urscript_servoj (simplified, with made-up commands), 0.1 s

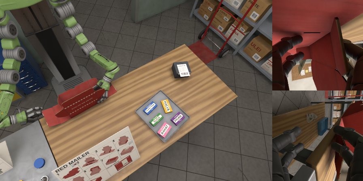R joints 34 24 41 20 121 -153 -46, 535 -278 840, 4 88 -47, 2 47 88, 58, tips 19 -37 146, 18 37 147, -18 35 146, -18 -37 147. L joints 12 17 32 57 91 -111 -132, 652 104 884, 32 -77 -55, 94 31 11, 56, tips 18 36 147, 18 -36 146, -18 -35 146, -18 36 147. Torso joints 623. Base. Camera 1222 32 2009, -37 28 -88, 53 84 4
right: servoj([0.5918, 0.4269, 0.7123, 0.3479, 2.1077, -2.6732, -0.8007])
right: rq_move(137)
right: set_thumb([0.019, -0.037, 0.146])
right: set_index([0.018, 0.037, 0.147])
right: set_middle([-0.018, 0.035, 0.146])
right: set_ring([-0.018, -0.037, 0.147])
left: servoj([0.2030, 0.3044, 0.5605, 1.0023, 1.5854, -1.9295, -2.2991])
left: rq_move(142)
left: set_thumb([0.018, 0.036, 0.147])
left: set_index([0.018, -0.036, 0.146])
left: set_middle([-0.018, -0.035, 0.146])
left: set_ring([-0.018, 0.036, 0.147])
set_torso([0.623])
set_base([0.000, 0.000, 0.0000])

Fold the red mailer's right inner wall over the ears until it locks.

right: servoj([0.5503, 0.3706, 0.9086, 0.2813, 2.1655, -2.7436, -0.6829])
right: rq_move(138)
right: set_middle([-0.018, 0.038, 0.146])
left: servoj([0.1965, 0.2961, 0.5329, 1.0073, 1.5508, -1.8862, -2.3570])
left: set_index([0.018, -0.035, 0.149])
left: set_middle([-0.018, -0.036, 0.146])
left: set_ring([-0.018, 0.034, 0.146])
set_torso([0.622])
set_base([0.000, 0.000, 0.0007])
